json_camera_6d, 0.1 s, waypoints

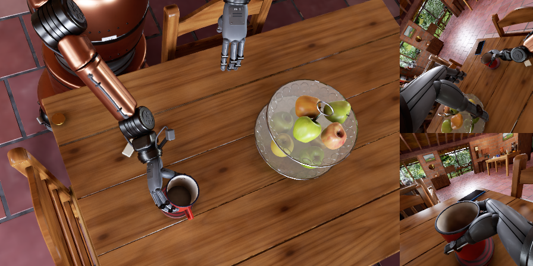R -50 158 1138, 77 53 36, -38 83 -40, 76, tips 12 -10 103, 18 78 105, 4 80 106, -10 76 102. L 51 -193 997, -16 37 92, -12 -93 35, 81, tips 13 10 103, 18 -89 104, 3 -89 105, -11 -90 102. Camera 1976, 16 -37 -92
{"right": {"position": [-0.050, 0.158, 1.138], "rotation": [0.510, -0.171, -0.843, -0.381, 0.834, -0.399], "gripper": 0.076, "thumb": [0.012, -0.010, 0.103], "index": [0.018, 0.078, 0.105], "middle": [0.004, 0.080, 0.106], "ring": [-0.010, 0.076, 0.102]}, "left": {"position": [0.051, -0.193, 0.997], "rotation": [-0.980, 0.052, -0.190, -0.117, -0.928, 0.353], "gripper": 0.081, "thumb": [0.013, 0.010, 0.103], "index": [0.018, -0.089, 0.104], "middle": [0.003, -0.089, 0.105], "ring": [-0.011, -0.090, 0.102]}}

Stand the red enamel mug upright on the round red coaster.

{"right": {"position": [-0.050, 0.158, 1.137], "rotation": [0.526, -0.164, -0.835, -0.383, 0.830, -0.405], "gripper": 0.061, "thumb": [0.011, 0.016, 0.107], "index": [0.018, 0.055, 0.103], "middle": [0.004, 0.072, 0.105], "ring": [-0.010, 0.072, 0.102]}, "left": {"position": [0.051, -0.193, 0.997], "rotation": [-0.980, 0.051, -0.190, -0.117, -0.928, 0.354], "gripper": 0.081, "thumb": [0.013, 0.010, 0.103], "index": [0.018, -0.089, 0.104], "middle": [0.003, -0.089, 0.105], "ring": [-0.011, -0.090, 0.102]}}
